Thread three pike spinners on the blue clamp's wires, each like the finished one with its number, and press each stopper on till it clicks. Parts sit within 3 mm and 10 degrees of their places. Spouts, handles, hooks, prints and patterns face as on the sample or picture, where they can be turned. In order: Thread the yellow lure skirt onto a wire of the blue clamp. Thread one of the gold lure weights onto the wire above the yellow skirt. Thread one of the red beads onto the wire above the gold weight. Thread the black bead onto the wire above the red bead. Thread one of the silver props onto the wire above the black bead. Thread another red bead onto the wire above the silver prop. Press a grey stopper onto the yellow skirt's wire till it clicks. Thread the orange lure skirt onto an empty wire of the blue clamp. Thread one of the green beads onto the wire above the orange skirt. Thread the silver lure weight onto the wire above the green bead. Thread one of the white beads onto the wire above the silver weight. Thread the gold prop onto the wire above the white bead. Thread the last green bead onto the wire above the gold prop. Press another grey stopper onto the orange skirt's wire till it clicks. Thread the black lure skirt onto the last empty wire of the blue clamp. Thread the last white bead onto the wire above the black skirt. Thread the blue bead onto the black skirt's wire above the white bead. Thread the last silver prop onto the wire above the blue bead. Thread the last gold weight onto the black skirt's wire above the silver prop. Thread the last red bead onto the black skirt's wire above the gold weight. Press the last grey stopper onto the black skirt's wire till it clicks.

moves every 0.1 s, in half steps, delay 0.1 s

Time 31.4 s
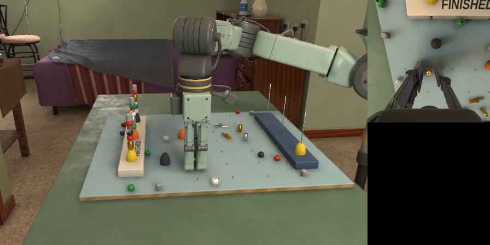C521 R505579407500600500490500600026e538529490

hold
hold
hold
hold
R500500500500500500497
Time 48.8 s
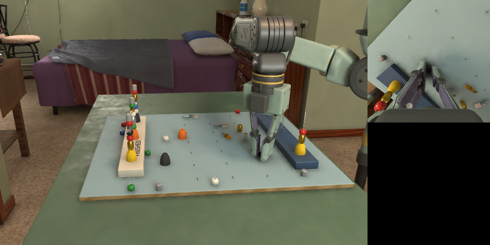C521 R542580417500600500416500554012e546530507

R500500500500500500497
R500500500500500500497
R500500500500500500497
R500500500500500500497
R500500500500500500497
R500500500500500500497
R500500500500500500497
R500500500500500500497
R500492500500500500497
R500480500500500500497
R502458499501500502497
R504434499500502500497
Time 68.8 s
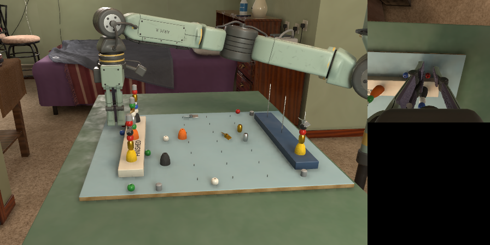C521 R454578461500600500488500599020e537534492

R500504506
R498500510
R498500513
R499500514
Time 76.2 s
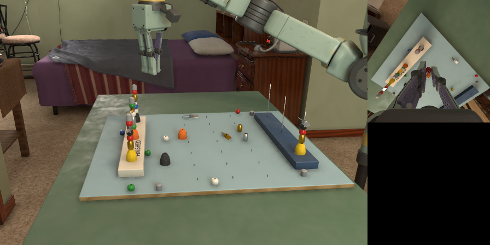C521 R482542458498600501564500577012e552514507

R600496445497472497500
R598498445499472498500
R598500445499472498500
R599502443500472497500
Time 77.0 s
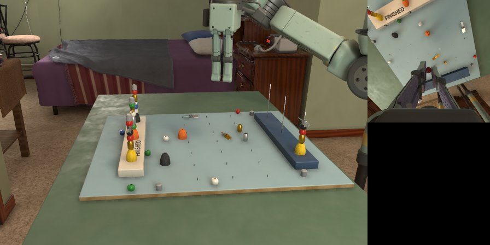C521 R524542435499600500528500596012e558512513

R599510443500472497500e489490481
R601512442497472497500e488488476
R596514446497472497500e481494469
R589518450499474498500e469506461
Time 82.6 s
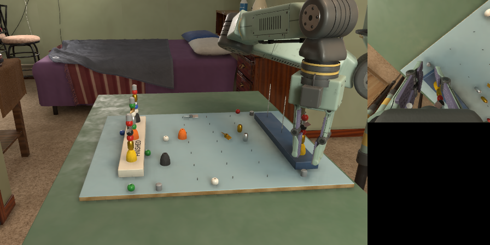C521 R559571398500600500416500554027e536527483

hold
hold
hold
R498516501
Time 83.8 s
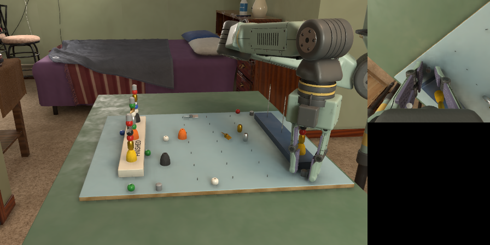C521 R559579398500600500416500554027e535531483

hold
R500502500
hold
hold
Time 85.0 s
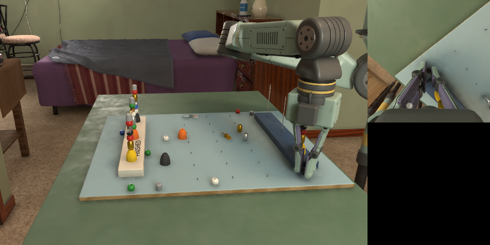C521 R559577398500600500416501554009e535531484

R501416510501516502500
R502410517500526500500
R503422521500534500500
R503436524502538499500
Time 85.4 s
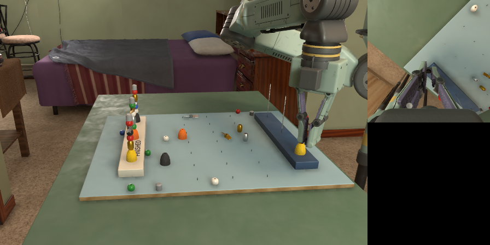C521 R560561400500600500424500565009e537523485

R504448523502538499500e527454525
R504460523502538499500
R504466523500540500500
R504474523500538500500
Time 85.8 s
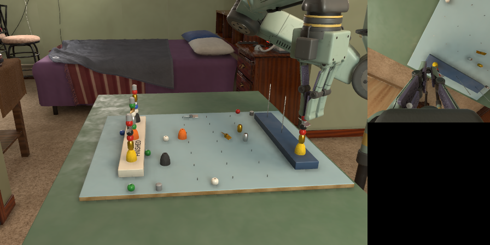C521 R560551404500600500442500581009e543513490

R504480523500538500500
R503484524500538500500
R504490523500538500500
R503498521502534499500
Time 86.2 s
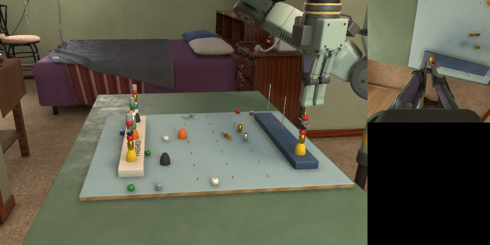C521 R561546410500600500470500595009e548508496

R503504519502530499500
R502510514500520500500
R501512507500512500500
R500512503500506500500
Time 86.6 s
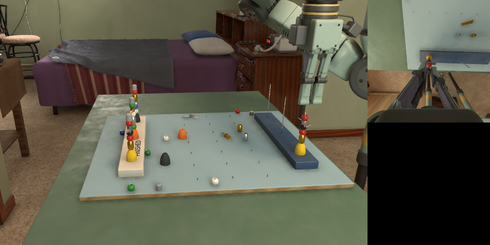C521 R562548413500600500488500599009e552506501

R500510500
hold
hold
hold
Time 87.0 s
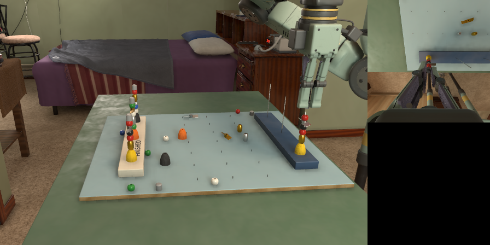C521 R562549414500600500490500600009e552506501

R501502502
R500506503
R498508501e504498505
R500510500
R502510499
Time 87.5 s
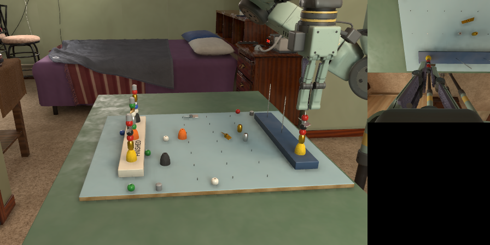C521 R562550414500600500490500600009e553507502

R500510500
R500508500
R500504500
hold
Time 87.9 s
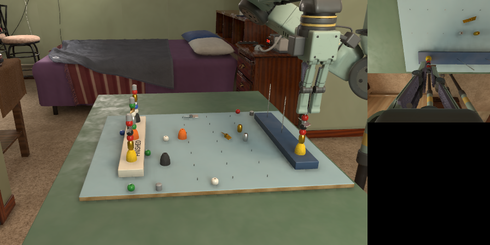C521 R562552414500600500490500600009e553507502

hold
R500504500
R500506500
R500508500
R500510500
R500514500
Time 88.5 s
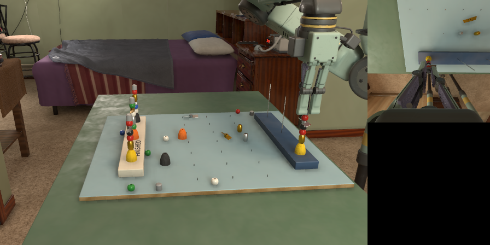C521 R562553414500600500490500600009e552507502

R500518500
R500522500
R498524501
hold
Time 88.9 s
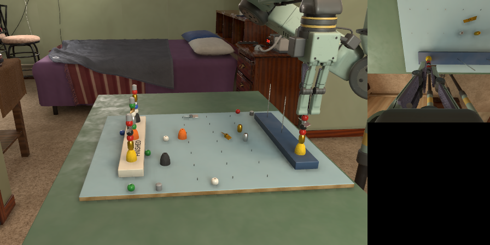C521 R562553414500600500490500600009e552507502

hold
R499514498
R499508498
R499502498
R500498500
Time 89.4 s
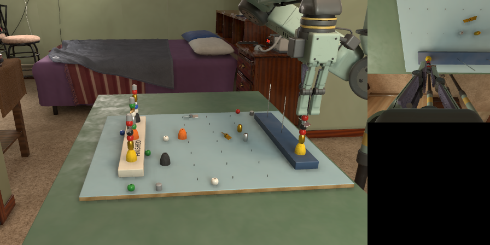C521 R562553414500600500490500600009e552508502

hold
hold
R499498498498502501514
hold
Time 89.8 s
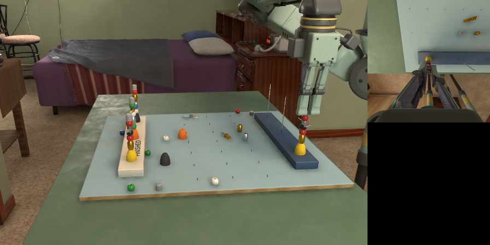C521 R562553414500600500490500600009e552508502

hold
hold
hold
hold
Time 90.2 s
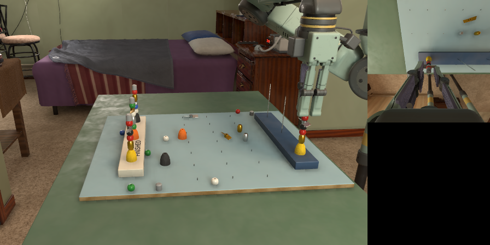C521 R562553414500600500491500600023e552507502

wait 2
R498484501500500500508
R493470504502498499500
R474468512502496499500
R450478522499494498500
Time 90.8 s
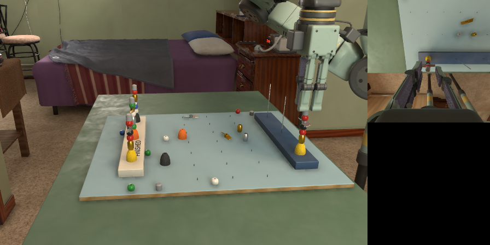C521 R561549414500600500490500600031e553507502

R427494534500494500500e504526529
R412506542500492500500
R403514544500492500500
R402520545500492500500e500538524
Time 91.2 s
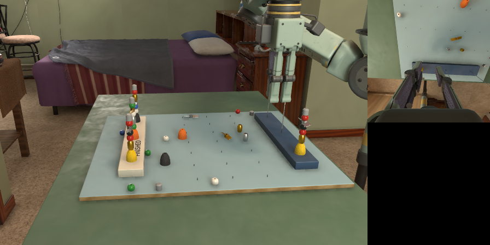C521 R545548422501600500485501599031e553512507

R403526544501490502500e514508522
R405528543500490503500e514504519
R405530543500490503500
R405538543500492503500e502512509
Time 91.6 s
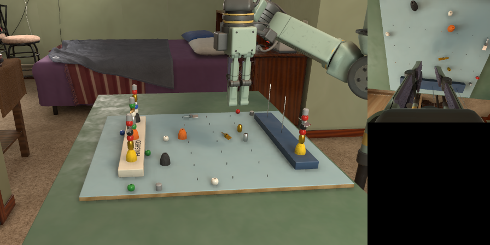C521 R525553431501600499478501598031e554517512

R409542542501492502500e505500506
R411546540501492504500e498512504
R422550536500492503500e490526501
R434554528500494503500
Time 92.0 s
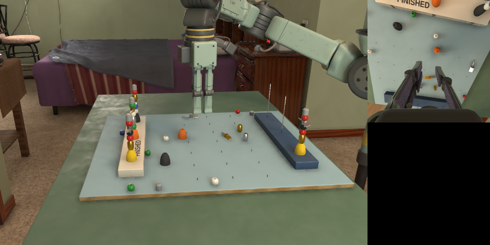C521 R506562440501600500473500596031e554520513

R459544517501496502500
R480532507
R491522502
R496514501
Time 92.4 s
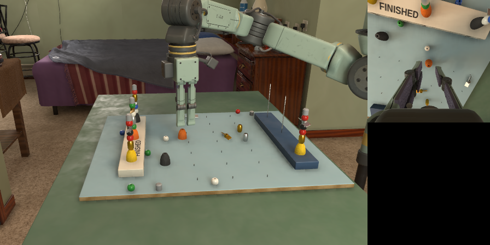C521 R498570443501600500470500596031e552525513

hold
hold
hold
R502516499
R500534497
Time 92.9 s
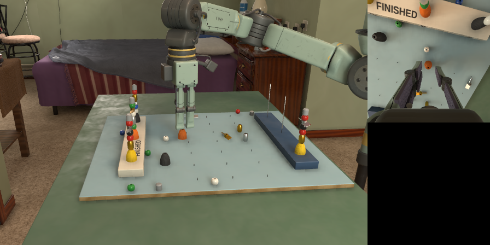C521 R498572443500600500470500596031e552526513

R500538497500498500500
R502528499
R500516500
R500510500
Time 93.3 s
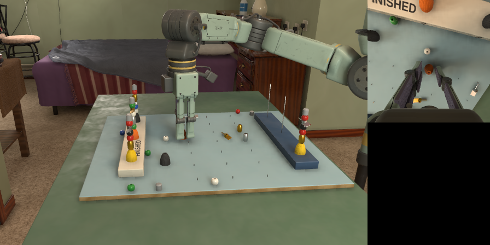C521 R498578443500600500470500595031e552529514

hold
R500502500
R500500500500500500485
hold
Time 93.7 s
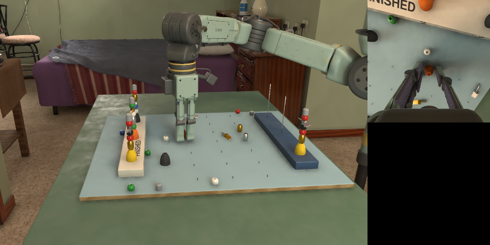C521 R498579443500600500470500595031e552530514

R500502500
hold
hold
hold
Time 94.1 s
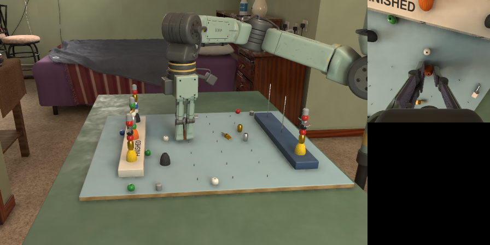C521 R498579443500600500470500595019e552530514

R500500500500500500496
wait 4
R503486500
R508470501498502501500
R531452499498504501500
R557440498500506500500
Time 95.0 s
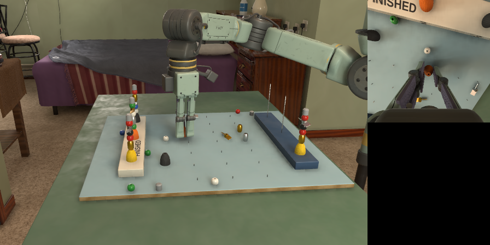C521 R499577443500600500470500595019e552529515

R580436497502508499500
R591440498500508497500
R595446500500510497500
R597450498499510498500
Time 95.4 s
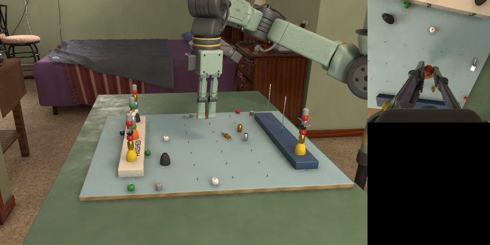C521 R514564442499600500475500597019e559521519

R601452497499510498500
R604454497500510497500e543464519
R607458498500510497500e543464516
R604464497500510497500e542468514
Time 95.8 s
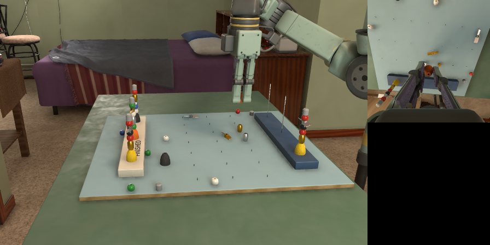C521 R535554442499600500482500598019e567515524

R594472498500510497500e537476513
R584482499500508497500e533480511
R560494499500506497500
R537502500500504497500
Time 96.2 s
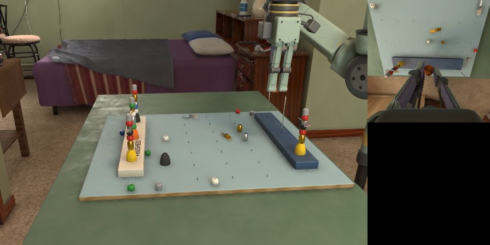C521 R554548441499600500488500599019e576509526

R517508498
R507508499
hold
R500502500
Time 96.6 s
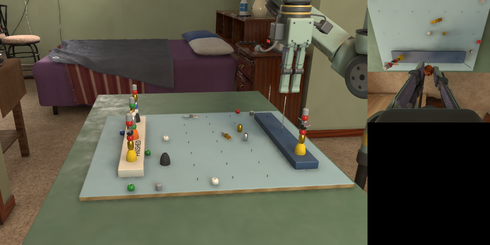C521 R559549441500600500490500600019e577509527

hold
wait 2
R500504500
R500506500
R500510500
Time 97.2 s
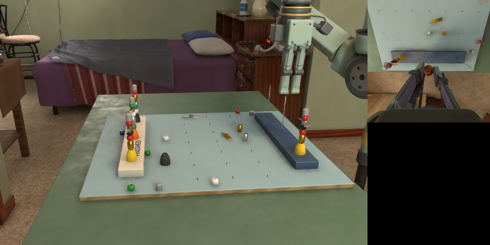C521 R559550441500600500490500600019e577509527

R500510500
R500510500
R500508500
R500506500
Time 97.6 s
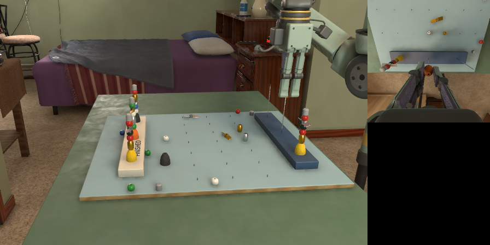C521 R559551441500600500490500600019e577510528

hold
hold
hold
R500518500
R500538500
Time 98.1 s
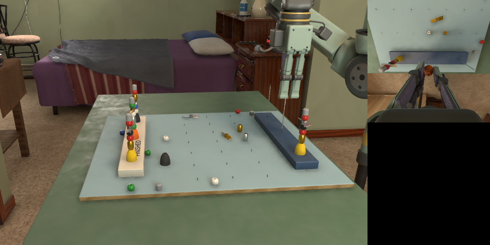C521 R559552441500600500490500600019e577510528

R500560500e498520510
R500572500e498522510
R500570500
R502562499
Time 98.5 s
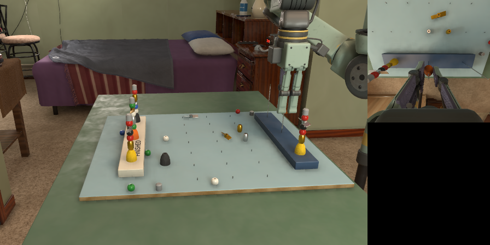C521 R559563441500600500490500600019e576514529

R500544500
R500530500
R500514500
R500508500500500500513
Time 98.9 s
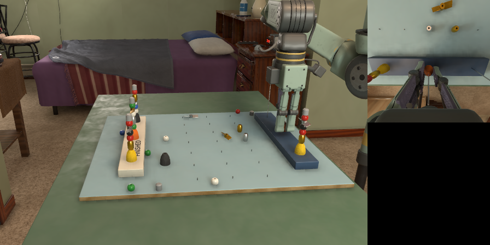C521 R559574441500600500490500600019e574518530

R500504500
hold
hold
hold
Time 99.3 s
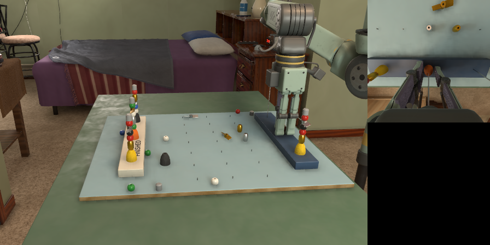C521 R559575441500600500490500600030e574518530

hold
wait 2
R500478500
R499458498498500501496
R485454489
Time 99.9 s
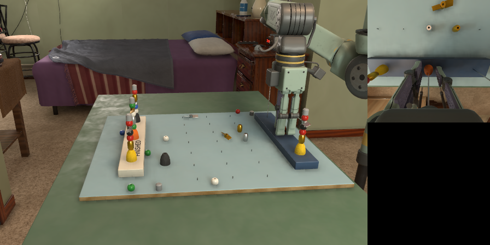C521 R559573441500600500490500600032e574518530

R468462478e479474473
R441474459e458468454
R420480445e429492440
R405486437e411518431
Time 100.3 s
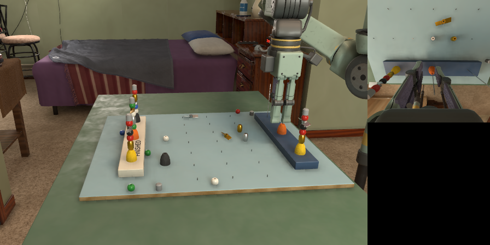C521 R553565437500600500490500600028e571513525

R404494435
R405498434
R405498434
R404500435
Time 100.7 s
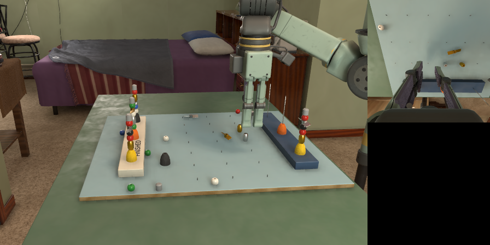C521 R533563423501600500490500600028e554515510

R402504436
R404506435
R407506435
R405508434
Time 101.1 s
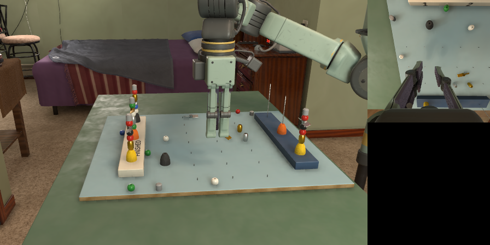C521 R513563410501600500490500600028e544516494

R405512437
R402514436
R405516437
R412520438500500503500
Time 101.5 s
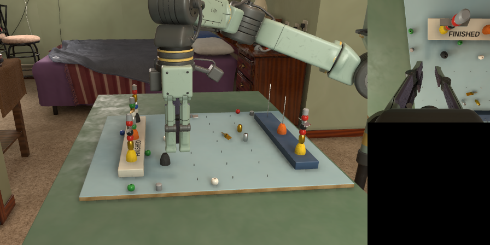C521 R494565396501600500490500600028e536519475

R422524446e490510403
R442522460
R463516476
R480514489
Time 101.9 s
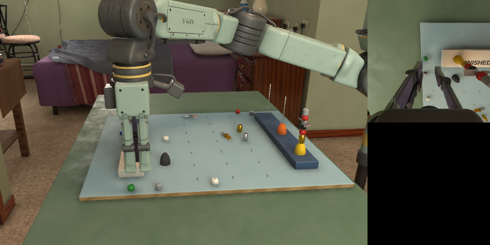C521 R478569385501600500490500600028e533522455

R489512496
R496508498
hold
hold
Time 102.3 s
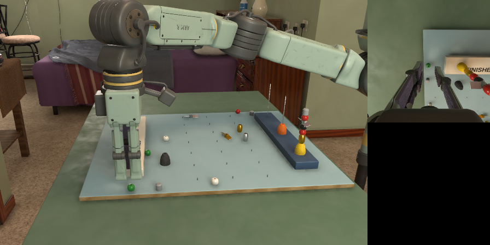C521 R475571384500600500490500600028e533523452

hold
R502518499
R502534499
R502538499
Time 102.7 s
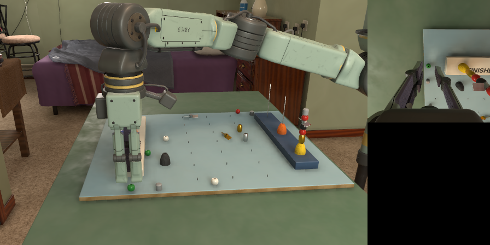C521 R475574384500600500490500600028e533524452

R502528499
R502518499
R500510500
R498504501
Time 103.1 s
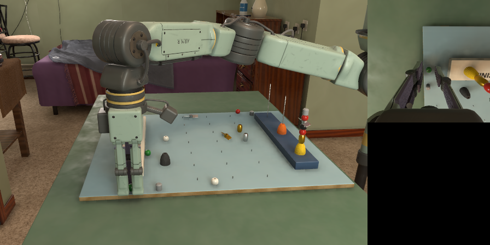C521 R475579383500600500490500600028e532527453

hold
R500500500500500500480
hold
R500502500
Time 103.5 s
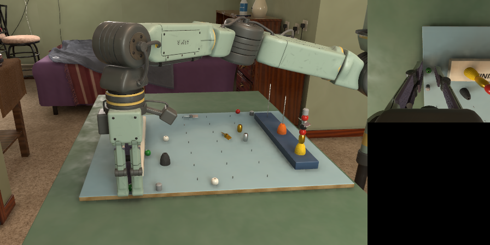C521 R475579383500600500490500600024e532527454

hold
hold
hold
hold
